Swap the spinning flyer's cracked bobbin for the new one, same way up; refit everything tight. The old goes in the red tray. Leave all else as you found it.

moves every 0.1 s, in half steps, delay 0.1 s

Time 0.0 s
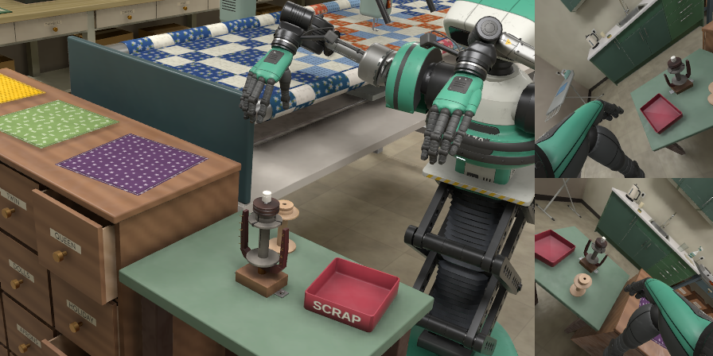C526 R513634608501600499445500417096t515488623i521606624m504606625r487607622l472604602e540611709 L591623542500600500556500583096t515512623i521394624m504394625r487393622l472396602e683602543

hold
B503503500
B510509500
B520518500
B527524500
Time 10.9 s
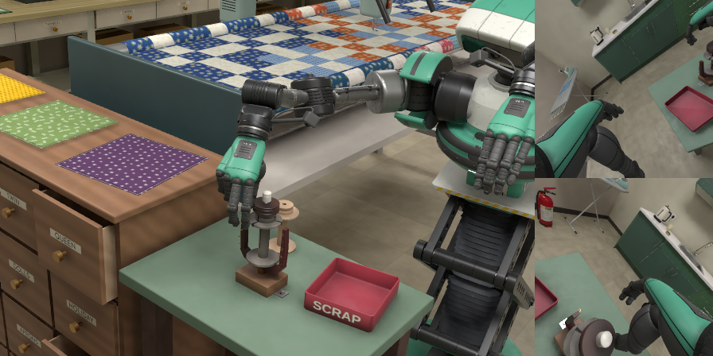C526 R504653521500600500469500405057t505512623i525584625m506583625r490540559l478539554e537628621 L608623513501600500556499583096t515512623i521394624m504394625r487393622l472396602e700606522

R565498500500508500500t514497502r500500503e490504522
R553500535500508502500t515490502r500500502e477508551
R527502558500508502500t511484501r500500502e474510566
R490500565498508500500t504487500r500500502l500500501
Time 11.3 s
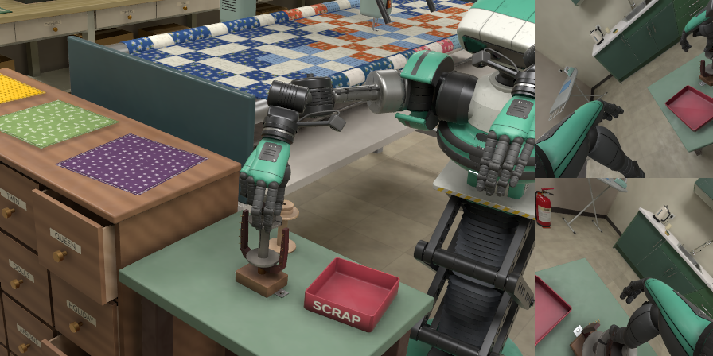C526 R514653524499600500466500406055t522513625i524584625m506583625r490540563l479539558e535629627 L609623513500600500556500583096t515512623i521394624m504394625r487393622l472396602e700606522

R463502554500508498500t499490500r500500502
R446500525500506498500t496494500r500500502
R440500495500506500500t495498500r500500502
R453498466500506500500t494503500
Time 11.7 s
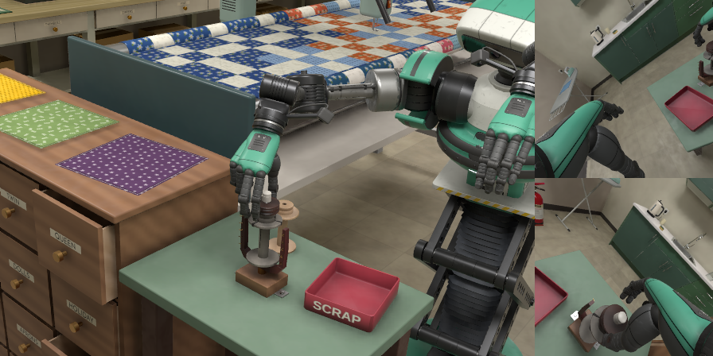C526 R505653531500600500461500408070t522498624i524584625m506583625r490540565l479539559e533630632 L608623514500600500556500583096t515512623i521394624m504394625r487393622l472396602e700606522

R476498448500506500500t493509500
R509498441500506500500t496511500
R537498446500506502500t502512500
R558498471500508502500t508510501
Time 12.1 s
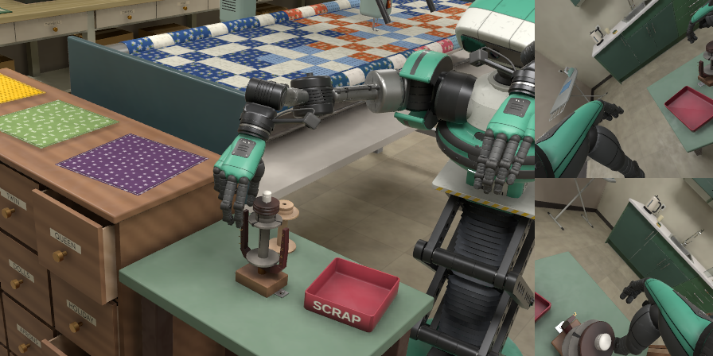C526 R503653522500600500458500409058t503510623i524584625m506583625r490540566l479539559e537628621 L608623514501600500556500583096t515512623i521394624m504394625r487393622l472396602e700606522

R567498499498508500500t514504502
R555500534500508500500t515494502e479506549
R527502558500508500500t509489501
R492502563500508500500t503488501
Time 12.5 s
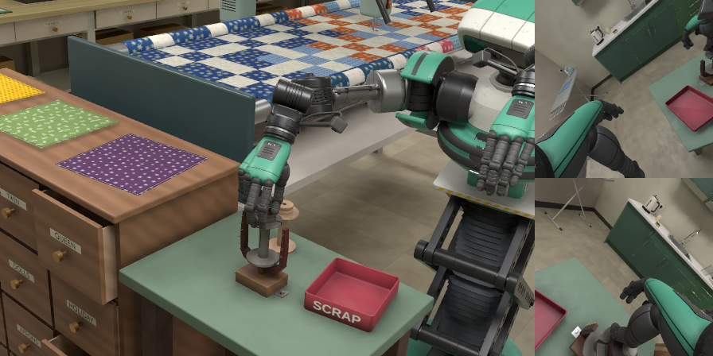C526 R513652525499600500454500411050t522518624i524584625m506583625r490540566l479539559e535629627 L609623513500600500556500583096t515512623i521394624m504394625r487393622l472396602e700606522

R463502554500508498500t498488501
R444502527500506498500t495491500
R437502500500506500500t493498500
R451502467500506500500t492505500
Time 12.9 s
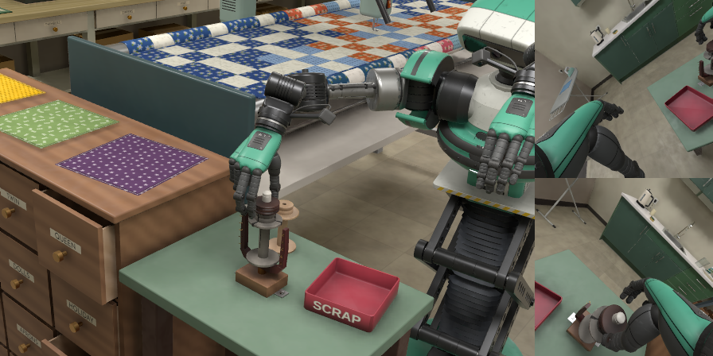C526 R504652532500600500449500414070t522498624i524584625m506583625r490540566l479539559e533629632 L608623514500600500556500583096t515512623i521394624m504394625r487393622l472396602e700606522

R471500446500506500500t491511500
R508500437500506500500t496513500
R538498444500506502500t503512501
R558498471498506502500t508508501
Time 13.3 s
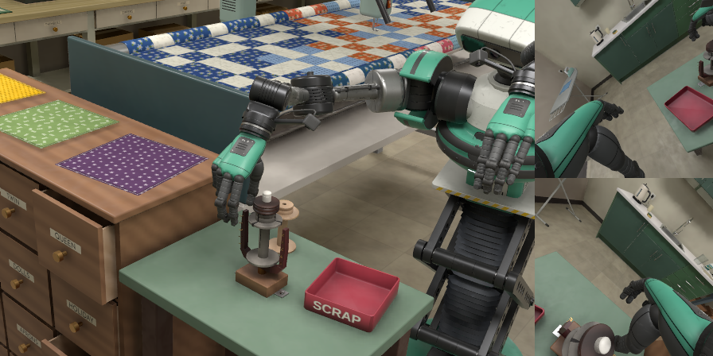C526 R502652522500600500446501416054t505514623i524584625m506583625r490540566l479539559e537627621 L608623513501600500556499583096t515512623i521394624m504394625r487393622l472396602e700606522

R564500502498508502500t511500501
R548502538500508500500t509494501e479504549
R527502558500508500500t505489501e476506557
R492502563500508500500t500487501e479504559
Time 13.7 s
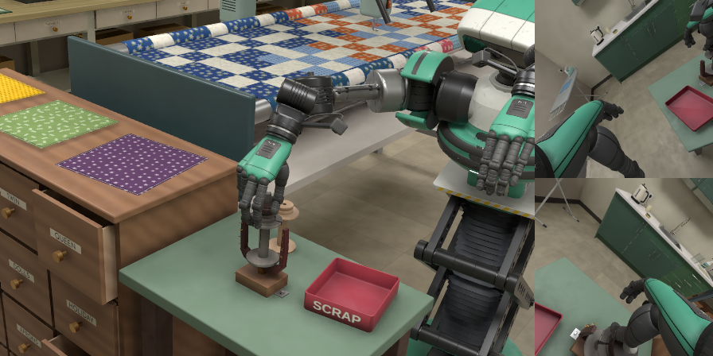C526 R512652525500600500443500418049t522519624i524584625m506583625r490540566l479539559e535628627 L609623513500600500556499583096t515512623i521394624m504394625r487393622l472396602e700606522

R468502557500506500500t495487500
R466502537t492491500
R481502516t491499500
Rt491502500
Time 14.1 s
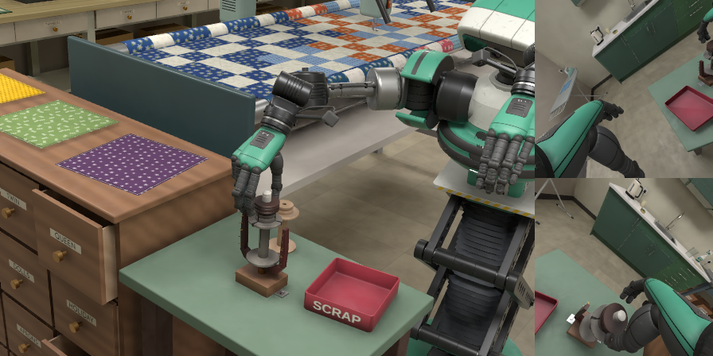C526 R507652533500600499440499420065t520503624i524584625m506583625r490540566l479539559e533629634 L608623514500600500556500583096t515512623i521394624m504394625r487393622l472396602e700606522

Rt492505500
Rt494505500
Rt498505500
Rt500505500
R502500500t502505500
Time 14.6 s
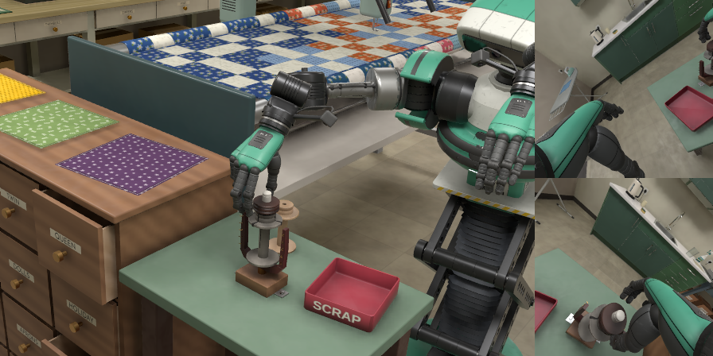C526 R508652533500600500441500420060t512508624i524584625m506583625r490540566l479539559e533629634 L608623514500600500556500583096t515512623i521394624m504394625r487393622l472396602e700606522

hold
Rt503505500
Rt504505500
hold
R502498498t505505500
R489498494
R465498486
R454496472t504507500
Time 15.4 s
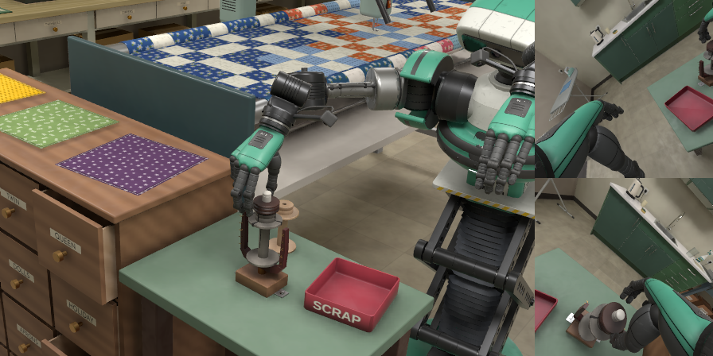C526 R506652533500600500441500420062t515506624i524584625m506583625r490540566l479539559e533629633 L608623514500600500556500583096t515512623i521394624m504394625r487393622l472396602e700606522

R462498452500502500500t503512501
R492498438t505513501
R525498440t508509501
R549498460
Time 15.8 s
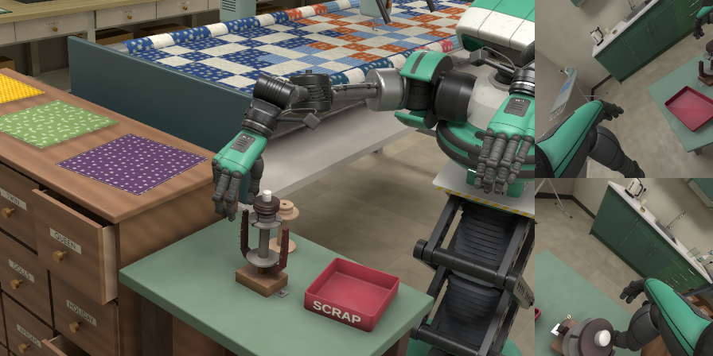C526 R500652524500600500440500420050t512518624i524584625m506583625r490540566l479539559e537627621 L608623514501600500556500583096t515512623i521394624m504394625r487393622l472396602e700606522

R559498491t505496500
R551498523t499494500
R533500547t497493500e477506551
R507500556t495493500e477502559
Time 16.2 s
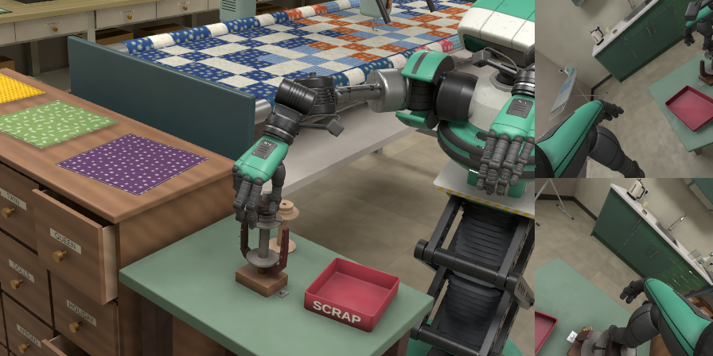C526 R511652523499600500440500420053t520515625i524584625m506583625r490540566l479539559e535628626 L609623513500600500556500583096t515512623i521394624m504394625r487393622l472396602e700606522

R478500555t493495499
R453500540t492498499
R437500512t492503499
R443500480t496506500
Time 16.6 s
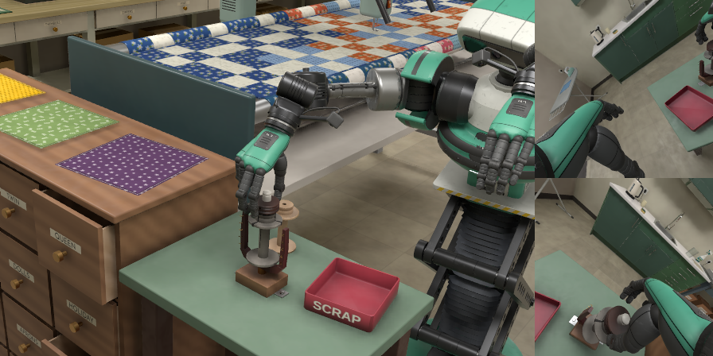C526 R507652533500600500440500420064t513505624i524584625m506583625r490540566l479539559e533628632 L608623514500600500556500583096t515512623i521394624m504394625r487393622l472396602e700606522

R465500454t500506500
R493498442t502505501
R524498445t505504501
R548498462t508501501
